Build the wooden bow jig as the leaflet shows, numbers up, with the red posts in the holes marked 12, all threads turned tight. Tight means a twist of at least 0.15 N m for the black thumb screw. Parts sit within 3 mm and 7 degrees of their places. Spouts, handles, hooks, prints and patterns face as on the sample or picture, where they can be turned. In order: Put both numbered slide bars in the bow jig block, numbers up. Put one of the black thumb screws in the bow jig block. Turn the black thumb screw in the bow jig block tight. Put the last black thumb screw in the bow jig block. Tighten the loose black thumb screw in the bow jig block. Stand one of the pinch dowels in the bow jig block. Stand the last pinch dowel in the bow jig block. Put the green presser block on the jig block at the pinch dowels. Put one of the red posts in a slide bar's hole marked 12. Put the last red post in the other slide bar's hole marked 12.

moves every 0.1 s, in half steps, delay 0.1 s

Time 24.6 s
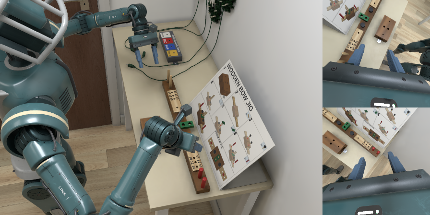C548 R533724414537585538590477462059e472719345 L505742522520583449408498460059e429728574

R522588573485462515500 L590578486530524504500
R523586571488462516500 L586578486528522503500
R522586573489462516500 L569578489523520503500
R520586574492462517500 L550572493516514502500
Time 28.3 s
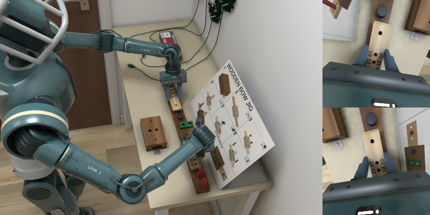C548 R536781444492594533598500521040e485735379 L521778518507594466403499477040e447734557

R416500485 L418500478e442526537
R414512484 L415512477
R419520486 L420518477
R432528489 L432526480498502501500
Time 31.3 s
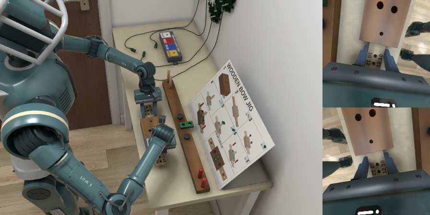C548 R507790454492594533598501521040e474746371 L499788498507594466403499477040e434744559

hold
R499500503502500499512 L500500500500500500512
hold
hold
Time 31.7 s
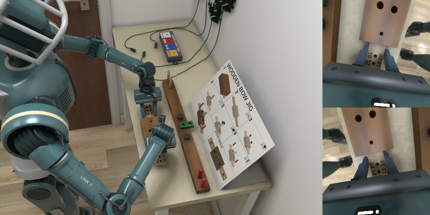C548 R507789454492594534598500521048e474746371 L499788498507594466403499477049e434744559

R500500500
R500494500
R500480500
R502462499
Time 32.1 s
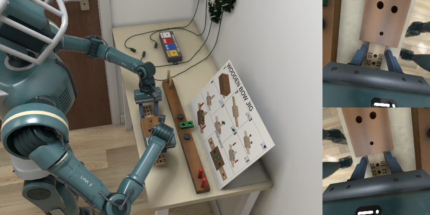C548 R507789454492594534598500521052e474746371 L499788498507594466403499477052e434744559

R504442498
R521436488500500500488 L500490500
R549444473 L500476500
R570458464 L504456500500500500490
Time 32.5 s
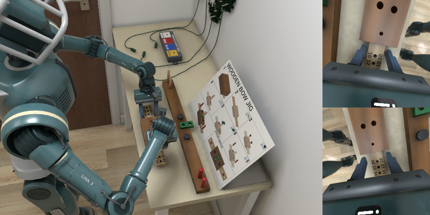C548 R510777453493594534598500521042e478740371 L499786498507594466403499477052e435743560

R578466463 L511438500503500501500
R567474468 L539440498512500503500
R545482478 L579464495524500505500
R525492487 L608484496532500508500
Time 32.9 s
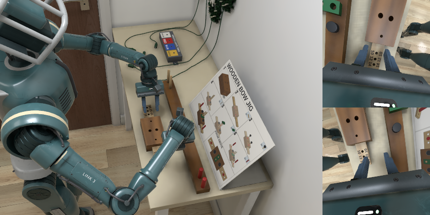C548 R525770446492594534598500521040e482735371 L505775498506596472403500477042e446737555

R511498495 L617490496535502509500
L603500495531502506500
L578514498523500503500
L550532499516500502500
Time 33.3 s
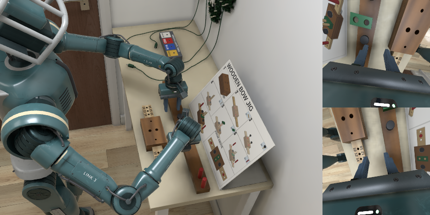C548 R527769445493594534598500521040e483734371 L527774496500600493403498478042e464726536

L527542501509500500500
R500500500 L513544501
L504542500502500499500
L502530499
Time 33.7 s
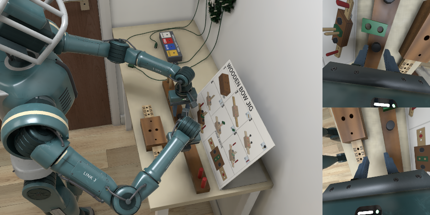C548 R527769445493594534598500521040e483734371 L532782496499600499403499477042e465727529

hold
hold
hold
L498504501499500498493
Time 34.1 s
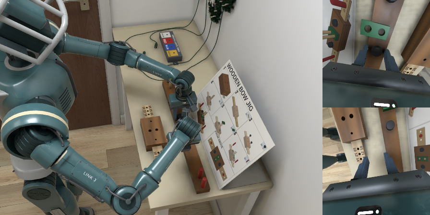C548 R527769445493594534598500521040e483734371 L533785496499600499403499477042e465727529

L497508499499500498460
L497506499500500500460
hold
hold
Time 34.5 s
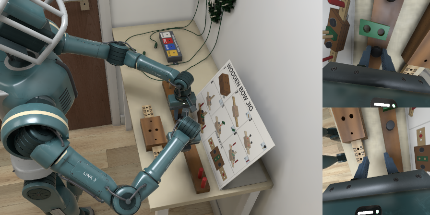C548 R527769445493594534598500521040e483734371 L532786496500600499403499477026e465728529

L500498500
L500484500
L500468500500496500500e500496504
L500460500500470500500
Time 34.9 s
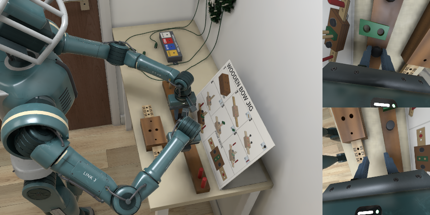C548 R527769445493594534598500521040e483734371 L532783496500600499403500477025e465727530

L500458500500438500500
L500456500500414500500
L493460499500400500500
L478474495500392500500
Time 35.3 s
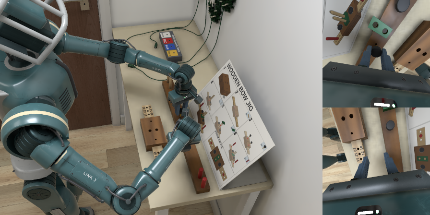C548 R527769445493594534598500521040e483734371 L532774496500600499425499434025e465726531

L465492490500392500500e482534508
L457500487501392502500
L453502488501390502500e479530516
L453502488500390500500e482514528
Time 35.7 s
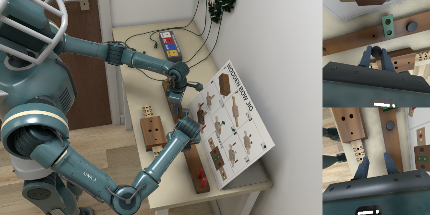C548 R527769445493594534598500521040e483734371 L524772494500600499495499400025e461733534

L453502488498392501500e486502533
L452502486498390501500e489496534
L455502487499390503500e489496529
L453502488499390503500e490494526
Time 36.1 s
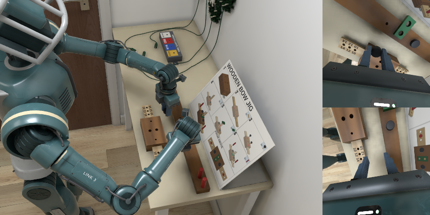C548 R527769445493594534598500521040e483734371 L514773491501600499568499427025e458733540

L453502488499392503500e489498525
L453502488499390503500e490498522
L458504488499398503500e487512510
L467506491500424500500e486520502
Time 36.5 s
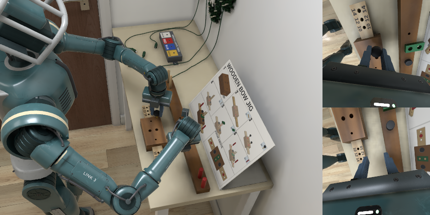C548 R527769445493594534598500521040e483734371 L505773489500600499600500498025e456734545

L480510494500454500500e490518498
L492506497500478500500
hold
hold
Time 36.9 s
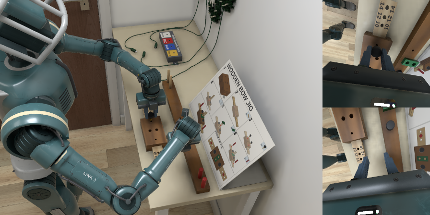C548 R527769445493594534598500521040e483734371 L501775488500600499596500527025e454736545

L503502501
L503506501
L501508502
L500508500
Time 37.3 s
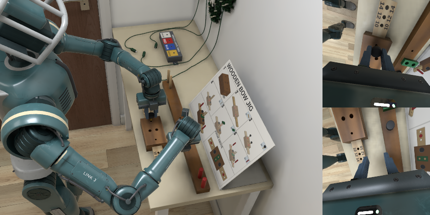C548 R527769445493594534598500521040e483734371 L501775488500600499596500527025e454736545

L500508500
L500508500
L500506500
hold
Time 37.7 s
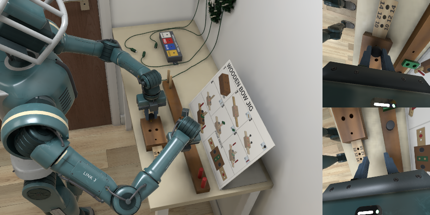C548 R527769445493594534598500521040e483734371 L501777488500600499596500527025e454737544

hold
hold
L500508500
L500514500
L500518500
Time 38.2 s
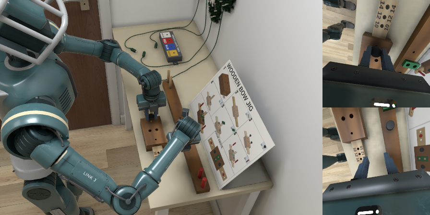C548 R527769445493594534598500521040e483734371 L501778488500600499596500527025e453738544

L500516500500506500500
L500510500500544500500
L500504500500586500500
L500502500500606500500
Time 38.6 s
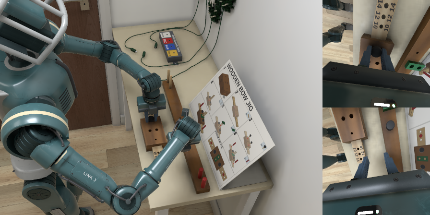C548 R527769445493594534598500521040e483734371 L501781488500600499600500506025e454736545

L500502500500612500500
L500504500499610498500
L500504500499610498500
L500504500499610498500
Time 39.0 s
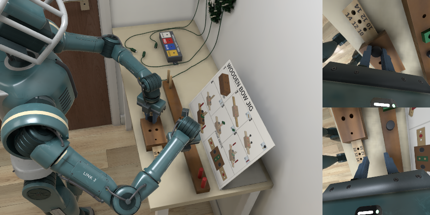C548 R527769445493594534598500521040e483734371 L501781488500600499566500425025e456731547

L500504500499612498500
L500504500499610498500
L500504500499612498500
L500504500499612498500
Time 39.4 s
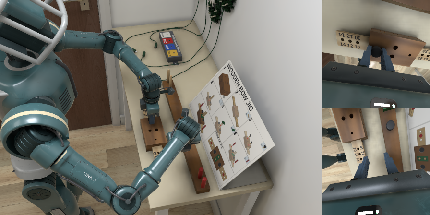C548 R527769445493594534598500521040e483734371 L501781488500600500501500400025e457726549

L500504500500612500500
L500504500500612500500
L500504500500612500500
L500504500500612500500
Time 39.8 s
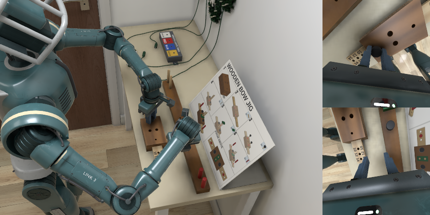C548 R527769445493594534598500521040e483734371 L501781488500600500427500432025e459722549

L500504500500612500500
L500504500500610500500
L500504500500612500500
L500504500498612501500
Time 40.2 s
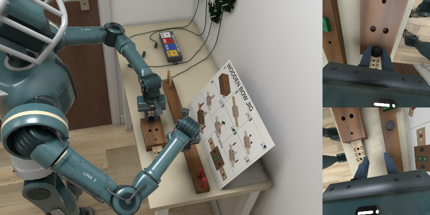C548 R527769445493594534598500521040e483734371 L501781488500600500400500506025e460718550

L498504501497610499500
L498504501499612498500
L498504501500610500500
L498504501500612500500
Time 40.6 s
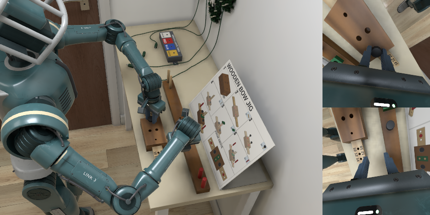C548 R527769444493594534598500521040e483734371 L501781488500600499436501577025e461715550

L498504501499612498500
L498504501499610498500
L498504501500610500500
L499504503500612500500
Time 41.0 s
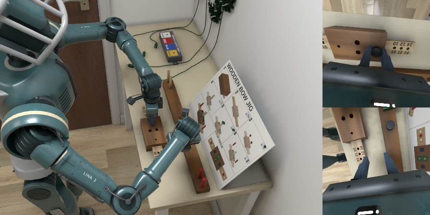C548 R527769444493594534598500521040e483734371 L502781488500600499512501599025e462713550

L499504503500602500510
L499504503500566500500
hold
L500500500500504500500
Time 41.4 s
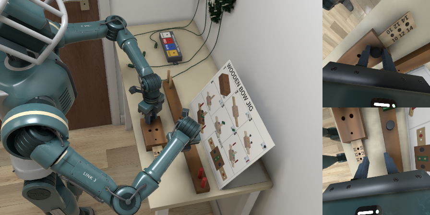C548 R527769445493594534598500521040e483734371 L501781488500600499566501575035e462711550

hold
L499500498
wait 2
L500500500500454500500
L500500500500410500500
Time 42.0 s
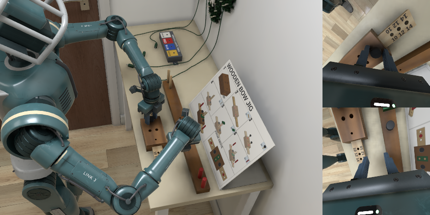C548 R527769445493594534598500521040e483734371 L501781488500600499563500577035e462712550

L500500500500392500500
L500500500500388500500
L500500500501388502500
L500500500501390502500
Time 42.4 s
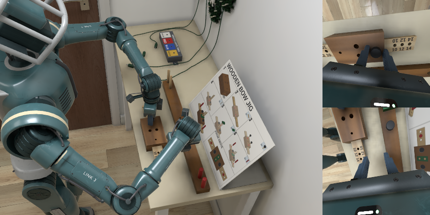C548 R527769445493594534598500521040e483734371 L501781488500600499489501599035e461714550

L500500500500388500500
L500500500500388500500
L500500500500388500500
L502500499500390500500
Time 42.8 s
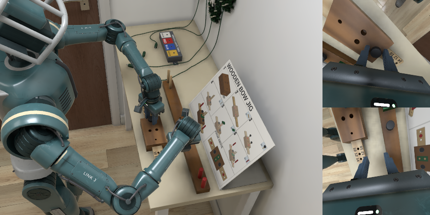C548 R527769445493594534598500521040e483734371 L501781488500600499414500552035e460717550

L500500500500388500500
L500498500500390500500
L499500498500388500500
L500500500500388500500
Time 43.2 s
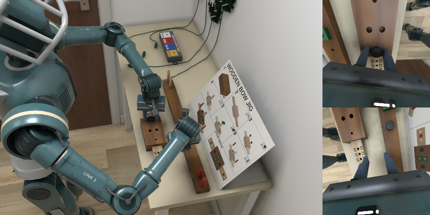C548 R527769445493594534598500521040e483734371 L501781488500600499402500483035e459721550

L500500500501390502500
L500500500501390502500
L501500497500390500500
L499500498500390500500
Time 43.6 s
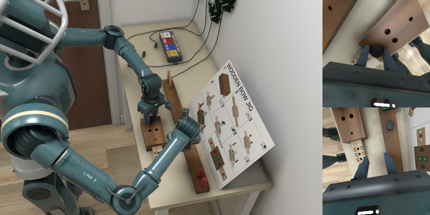C548 R527769445493594534598500521040e483734371 L501781488500600499446499416035e458724549

L500500500500390500500
L500500500500388500500
L502498499500390500500
L499500498501388502500
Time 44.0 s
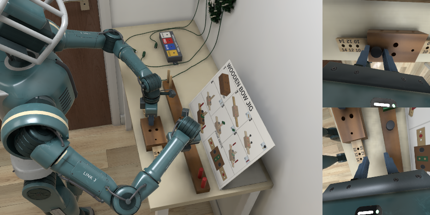C548 R527769445493594534598500521040e483734371 L501781488500600499533499406035e457729548

L500500500501388502500
L500500500500390500500
L502500499500390500500
L500500500500388500500
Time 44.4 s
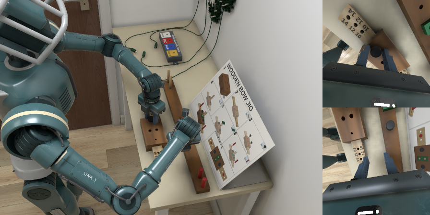C548 R527769445493594534598500521040e483734371 L501781488500600499587500450035e455733546

L500500500501388502500
L500498500501398502500
L500500500500436500500
L500500500500476500500
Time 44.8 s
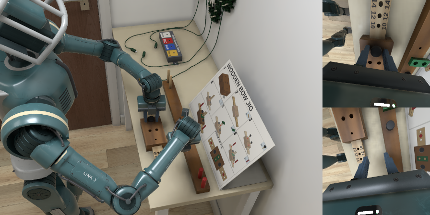C548 R527769445493594534598500521040e483734371 L501781488500600499597501524035e453738544

hold
L502500499500500500465
hold
L500500500
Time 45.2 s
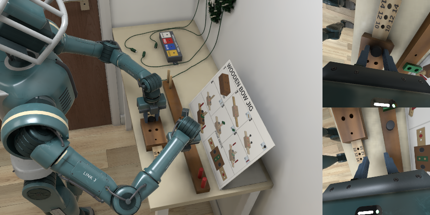C548 R527769445493594534598500521040e483734371 L501781488500600499596501529027e453738544

hold
hold
hold
L500500500499546498500
L500500500499592498500
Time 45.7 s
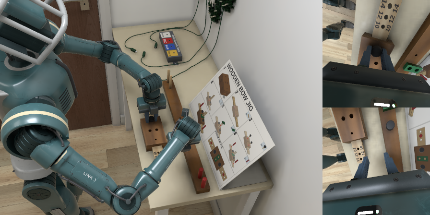C548 R527769445493594534598500521040e483734371 L501781488500600499597501526026e453737545

L501500502499610498500
L501500502499610498500
L503500501499610498500
L503500501499612498500
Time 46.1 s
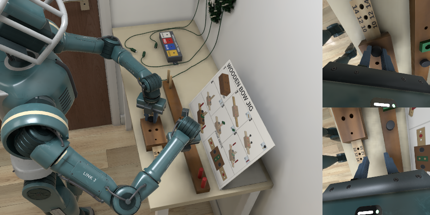C548 R527769445493594534598500521040e483734371 L501781488499600499586500449026e456732547

L503502501498610496500
L503502501498610496500
L503502501498612496500
L504502500497612497500
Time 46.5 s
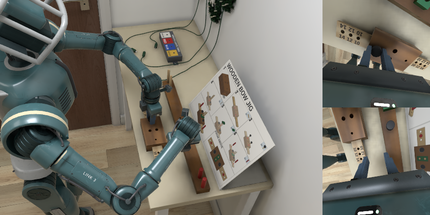C548 R527769445493594534598500521040e483734371 L501781488499600500522500402026e457727548

L504502500497612499500
L504502498497612499500
L504502498497610499500
L504502498497612499500
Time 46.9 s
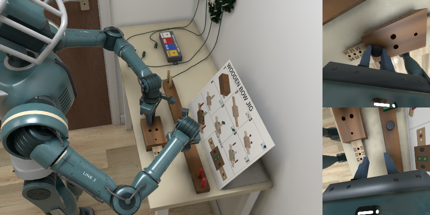C548 R527769445493594534598500521040e483734371 L501781488500600501435500424026e459723549

L504502498497612499500
L503502497496610500500
L501502497497610499500
L501502497498612501500
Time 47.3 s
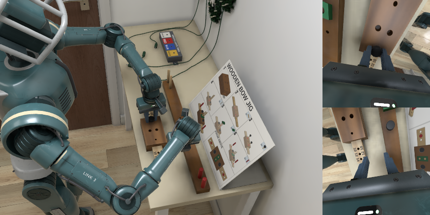C548 R527769445493594534598500521040e483734371 L501781488500600500401500484026e460719550

L501502497498612501500
L499502498498612501500
L499502498500612500500
L499502498500612500500
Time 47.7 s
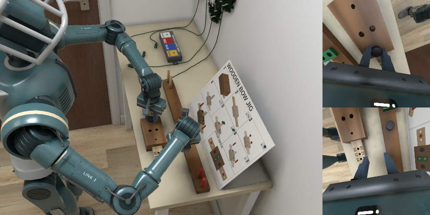C548 R527769445493594534598500521040e483734371 L502781488500600499421500561026e461716550

L499502498500612500500
L497502499500612500500
L497502499498612501500
L498502501498612501500
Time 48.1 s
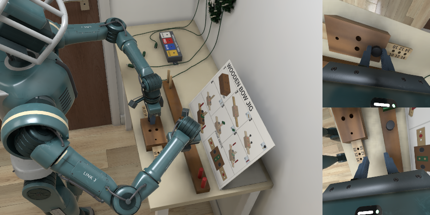C548 R527769445493594534598500521040e483734371 L502781488500600500491500600026e462713549

L498502501497612499500
L496502502498604501510
L496502502500566500509
hold
